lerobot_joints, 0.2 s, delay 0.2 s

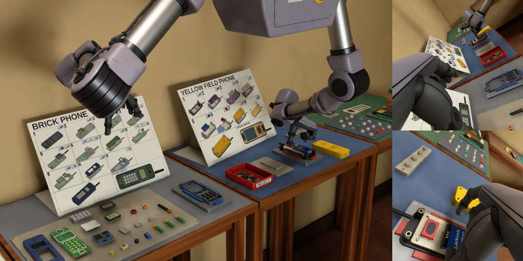R joints -20 6 83 -33 -69 115, 243 -419 48, 7 1 -100, -14 -99 -2, 35, tips 15 12 112, 24 80 113, 5 44 73, -11 40 65, -27 38 58. L joints -18 53 125 90 -68 -58, 320 281 294, 0 -17 -99, -18 97 -17, 96, tips 15 12 123, 26 -105 124, 5 -106 125, -16 -106 122, -40 -102 103. Torso joints 736. Base. Camera -832 924 767, 73 -58 -36, -63 -78 -3
{"right_j1.pos": -20.2, "right_j2.pos": 6.1, "right_j3.pos": 82.9, "right_j4.pos": -32.8, "right_j5.pos": -69.1, "right_j6.pos": 114.9, "right_grip.pos": 36, "right_thumb_x.pos": 14.9, "right_thumb_y.pos": 12.2, "right_thumb_z.pos": 111.9, "right_index_x.pos": 23.8, "right_index_y.pos": 80.1, "right_index_z.pos": 113.4, "right_middle_x.pos": 5.0, "right_middle_y.pos": 43.8, "right_middle_z.pos": 73.3, "right_ring_x.pos": -11.3, "right_ring_y.pos": 40.3, "right_ring_z.pos": 65.1, "right_little_x.pos": -27.1, "right_little_y.pos": 38.0, "right_little_z.pos": 58.5, "left_j1.pos": -17.7, "left_j2.pos": 53.2, "left_j3.pos": 124.9, "left_j4.pos": 89.6, "left_j5.pos": -68.3, "left_j6.pos": -58.2, "left_grip.pos": 100, "left_thumb_x.pos": 15.0, "left_thumb_y.pos": 12.0, "left_thumb_z.pos": 123.1, "left_index_x.pos": 25.9, "left_index_y.pos": -105.5, "left_index_z.pos": 124.4, "left_middle_x.pos": 5.0, "left_middle_y.pos": -106.2, "left_middle_z.pos": 125.3, "left_ring_x.pos": -16.1, "left_ring_y.pos": -106.3, "left_ring_z.pos": 121.7, "left_little_x.pos": -39.7, "left_little_y.pos": -102.0, "left_little_z.pos": 103.2, "t1.pos": 735.9, "forward.pos": 0.0, "left.pos": 0.0, "turn_left.pos": 0.0}

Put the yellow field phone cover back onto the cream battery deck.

{"right_j1.pos": -25.8, "right_j2.pos": 17.0, "right_j3.pos": 85.4, "right_j4.pos": -22.2, "right_j5.pos": -68.6, "right_j6.pos": 114.2, "right_grip.pos": 35, "right_thumb_x.pos": 14.8, "right_thumb_y.pos": 13.0, "right_thumb_z.pos": 111.9, "right_index_x.pos": 23.7, "right_index_y.pos": 80.0, "right_index_z.pos": 113.3, "right_middle_x.pos": 5.0, "right_middle_y.pos": 43.2, "right_middle_z.pos": 74.4, "right_ring_x.pos": -11.3, "right_ring_y.pos": 40.3, "right_ring_z.pos": 66.1, "right_little_x.pos": -27.4, "right_little_y.pos": 38.0, "right_little_z.pos": 58.8, "left_j1.pos": -17.7, "left_j2.pos": 53.2, "left_j3.pos": 124.9, "left_j4.pos": 89.6, "left_j5.pos": -68.3, "left_j6.pos": -58.2, "left_grip.pos": 100, "left_thumb_x.pos": 15.0, "left_thumb_y.pos": 12.0, "left_thumb_z.pos": 123.1, "left_index_x.pos": 25.9, "left_index_y.pos": -105.4, "left_index_z.pos": 124.4, "left_middle_x.pos": 5.0, "left_middle_y.pos": -106.2, "left_middle_z.pos": 125.3, "left_ring_x.pos": -16.1, "left_ring_y.pos": -106.3, "left_ring_z.pos": 121.7, "left_little_x.pos": -39.7, "left_little_y.pos": -102.0, "left_little_z.pos": 103.2, "t1.pos": 735.9, "forward.pos": 0.0, "left.pos": 0.0, "turn_left.pos": 0.0}
